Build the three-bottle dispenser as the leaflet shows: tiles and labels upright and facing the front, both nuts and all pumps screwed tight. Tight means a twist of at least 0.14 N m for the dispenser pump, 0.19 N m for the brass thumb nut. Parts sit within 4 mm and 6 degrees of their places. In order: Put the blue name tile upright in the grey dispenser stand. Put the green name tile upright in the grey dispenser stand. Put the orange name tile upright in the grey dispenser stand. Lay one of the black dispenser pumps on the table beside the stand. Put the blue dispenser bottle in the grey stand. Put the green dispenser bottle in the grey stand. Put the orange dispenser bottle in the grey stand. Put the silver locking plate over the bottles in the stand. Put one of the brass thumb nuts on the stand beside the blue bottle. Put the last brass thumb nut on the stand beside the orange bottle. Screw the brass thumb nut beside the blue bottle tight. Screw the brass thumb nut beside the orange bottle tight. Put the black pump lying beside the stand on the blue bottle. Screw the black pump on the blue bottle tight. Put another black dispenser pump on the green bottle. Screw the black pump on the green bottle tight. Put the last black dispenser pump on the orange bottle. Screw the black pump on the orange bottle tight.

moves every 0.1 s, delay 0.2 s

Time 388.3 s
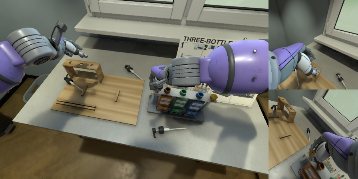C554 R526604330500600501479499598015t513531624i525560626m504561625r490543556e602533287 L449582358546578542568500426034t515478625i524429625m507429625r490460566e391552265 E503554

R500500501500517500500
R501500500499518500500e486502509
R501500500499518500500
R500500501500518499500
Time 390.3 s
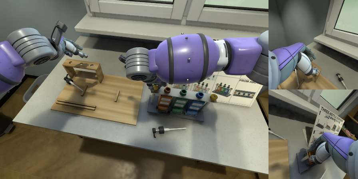C554 R526604331501600500581499559014t511531624i526558625m506563625r490543556e577539300 L449582358546578542568500426034t515478625i524429625m507429625r490460566e391552265 E503554

R501500499499507500500e495494503
R501500499500507500500
R501500499500507500500e495493502
R501500499499507500500t517531486i494484493
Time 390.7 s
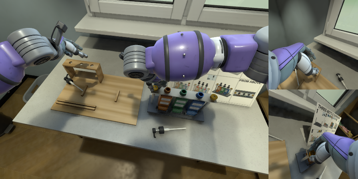C554 R526604331501600500586499552014t512531624i526558625m506563625r490543556e574538301 L449582358546578542568500426034t515478625i524429625m507429625r490460566e391552265 E503554

R501500499499507500500e495493502
R502500499500505500500
R500500499500498500500t504527489i498487495m499481491e502503499
Rt491511496m500491496
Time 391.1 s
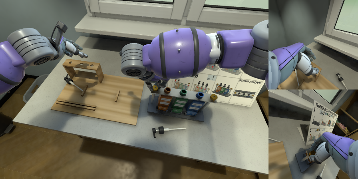C554 R526604331501600500590499544010t523534623i522556624m506562625r490543556e572535302 L449582358546578542568500426034t515478625i524429625m507429625r490460566e391552265 E503554

Ri501490497m500491496
Rt490510496i500489496 L499500500
Rt491511495i499487495m500489495
Rt490512494r500501500
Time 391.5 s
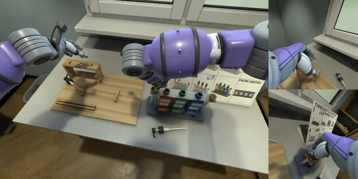C554 R527604331501600500589499545000t529550618i521553624m506554623r490543556e573536302 L449582358546578542568500426034t515478625i524429625m507429625r490460566e391552265 E503554

Rt490513494m500488495
Ri498487495
Ri498486495
R499500500500500500500t490514493i497485494m497488494
Rt490515493
